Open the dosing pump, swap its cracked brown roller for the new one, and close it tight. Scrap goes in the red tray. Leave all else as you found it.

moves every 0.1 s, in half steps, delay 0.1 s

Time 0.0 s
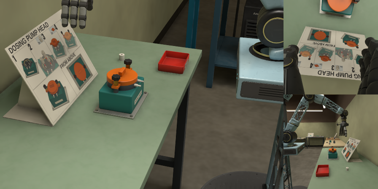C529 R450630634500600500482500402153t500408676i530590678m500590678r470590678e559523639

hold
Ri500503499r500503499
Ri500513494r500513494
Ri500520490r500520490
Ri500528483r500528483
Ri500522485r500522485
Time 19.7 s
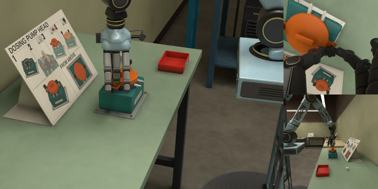C529 R481674604500600500530500404023t500476675i530601674m500522677r470597676e556525642

R499498502498406499500
R499498502499406502500t500513495m500478491
R500498500499406502500i500499500
R499498502500406500500t500512496m500479492
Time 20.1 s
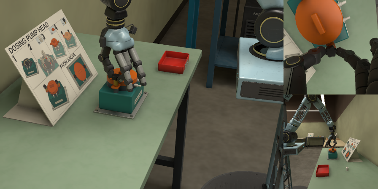C529 R481674604500600500586500448023t500476675i530599675m500522677r470594676e554528651

R499500502498406499500i500498500
R499498502498406499500i500497501
R499498502500406500500i500497501
R499498502499416502500t500508497i500499501m500486495
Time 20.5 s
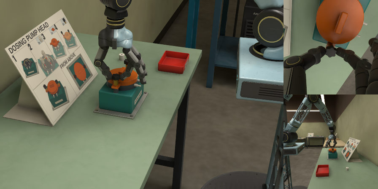C529 R481674604500600500598500518023t500476675i530596675m500522678r470594676e551533661

R499500502499452502500t500502499i500501500m500497499
Rt500499500i500502499m500501500
hold
Rt500499500
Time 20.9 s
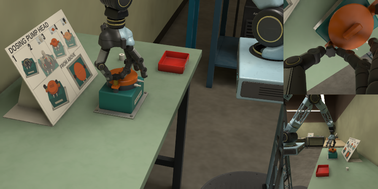C529 R481674604500600500588500547026t500475675i530597675m500524678r470594676e551534664

Rt500499500m500500499
Rt500496500m500503500
Rt500496500m500504500
Rt500497500
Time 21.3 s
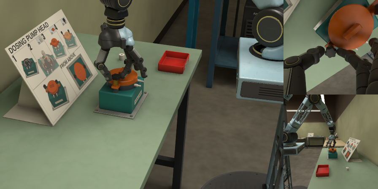C529 R481674604500600500588500547031t500472675i530597675m500526678r470594676e551534664

R501498498501518498500i500512493r500514493
R501498498501556498500t500499500i500517490r500520489
R500500500500586500500t500499500i500516490m500501500r500522487
R500500500500594500500i500513491r500516489
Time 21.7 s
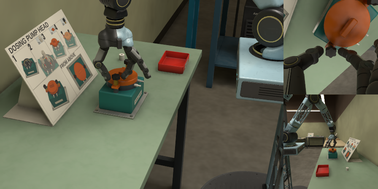C529 R481674604500600500599500511035t500470675i530612667m500528678r470612667e552532659

R502500501500594500500i500511492r500511491
R500498500502594501500t500499500i500508494r500507494
R500498500502596501500i500505496
R500500500500596500500i500503498
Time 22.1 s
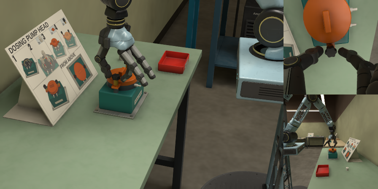C529 R481674604500600500581500441036t500469676i530623659m500529678r470624658e555527648

R500500500500594500500
R500498500501594498500
R500498500501594498500
R499500502502594501500
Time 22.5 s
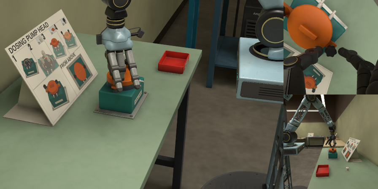C529 R481674604500600500521499402037t500469676i530623658m500529678r470624657e556525640

R502500501502594501500i500502498
R503500499500594500500
R500500500500592500500
R500500500500590500500
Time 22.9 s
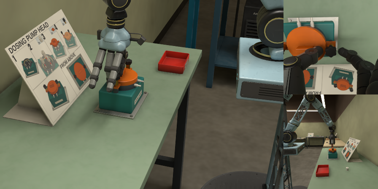C529 R481674604500600500451500413037t500469676i530623659m500529678r470624657e558523632

R500500500503590499500
R500500500503590499500
R500498500500590500500
R502498501500590500500
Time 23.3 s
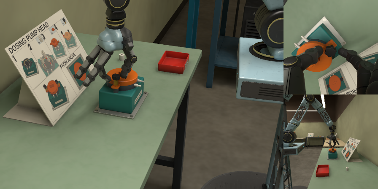C529 R481674604500600500406500465037t500469676i530623659m500529678r470624657e559523625

R502500501502590501500
R500500500502590501500t500502500i500502498m500497500
R500500500500590500500t500504500m500495500
R500500500500584500500
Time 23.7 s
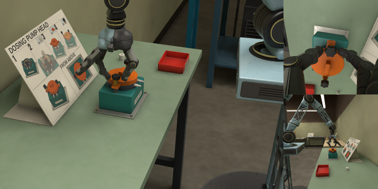C529 R481674604500600500406500533033t500470675i530622659m500527678r470624657e560522619

R500500500502552501500t500504500m500496500
R500498500502510501500t500504500m500496500
R499498502500462500500t500501500m500500501
R499500502498426499500t500508497i500501499m500487495r500497502
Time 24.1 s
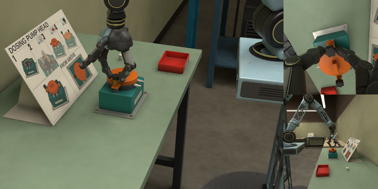C529 R481674604500600500410500543027t500474676i530622659m500523678r470624657e561522618

R500500500498410499500t500517494i500497502m500474489r500494505
R500500500500408500500t500520492i500493506m500469486r500493506
R500498500500408500500t500518493i500492506m500473488r500492506
R502498501500408500500t500518494i500494504m500474489r500492506
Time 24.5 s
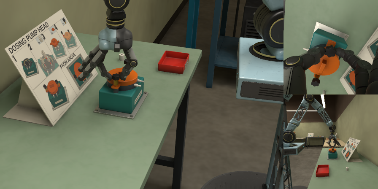C529 R481674604500600500403500476022t500475675i530614666m500521677r470617663e559523624

R501498503498410499500t500517494i500495503m500475489r500492506
R499498502498410499500t500516494i500493504m500475490r500492505
R499498502498410499500t500515495i500492505m500476491r500492505
R499498502500408500500t500514495i500492505m500477491r500492505
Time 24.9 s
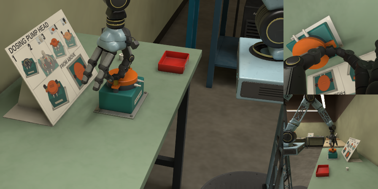C529 R481674604500600500441500419023t500476675i530606671m500521678r470607670e558523631

R500498500500406500500i500493504m500478491r500492505
R499498502498406499500t500513496i500496502m500479492r500493504
R499498502498406499500t500512496m500480492r500496502
R500498500499406502500i500498501e493510542
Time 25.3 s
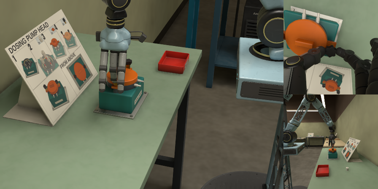C529 R481674604500600500510500400023t500476675i530600675m500522678r470599675e557524638

R500500500499406502500t500511496i500498501m500481493r500498501
R499500502500406500500m500482493
R499498502500406500500t500510496
R499498502500406500500t500510497i500498500
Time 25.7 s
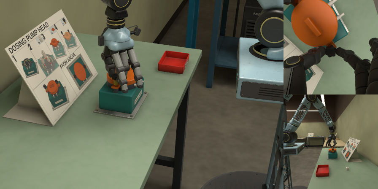C529 R481674604500600500573500432023t500476675i530598675m500522678r470598676e555527647

R499500502498406499500r500499500
R500500500498406499500i500498501
R499498502500404500500
R499500502500404500500i500498501r500498501
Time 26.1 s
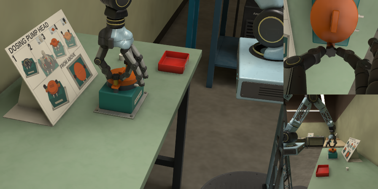C529 R481674604500600500600500499023t500476675i530596676m500522678r470596676e552531657

R499500502500406500500t500509497m500484494
R499500502498432499500t500504499i500500499m500492498r500499500
R500500500498470499500t500499500i500502499m500500501r500501499
R500500500500494500500m500501500
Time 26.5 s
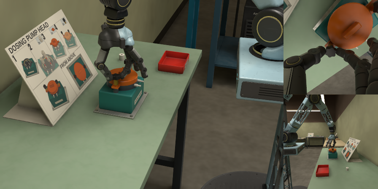C529 R481674604500600500588500547025t500475676i530595676m500523678r470595676e550535665

Rt500499500i500501500
Rm500501499
R499500502t500498500
Rt500495500i500503498m500505500r500504499
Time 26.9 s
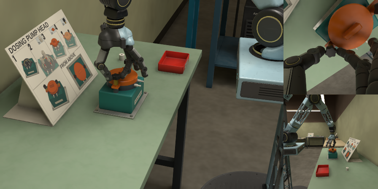C529 R481674604500600500588500547028t500474676i530596676m500525678r470596675e550535665

Rt500495500i500515492m500505500r500514493
Ri500520488r500517490
R501500498500502500500i500519488m500501500r500520486
R501500498500532500500i500514489
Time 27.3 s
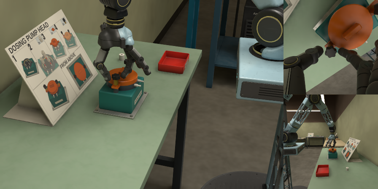C529 R481674604500600500589500546037t500469676i530614665m500529678r470613666e550535665

R500500500500572500500i500510492r500511492
R502498501500592500500r500506495
R500498500500594500500
R500500500502594501500i500501499
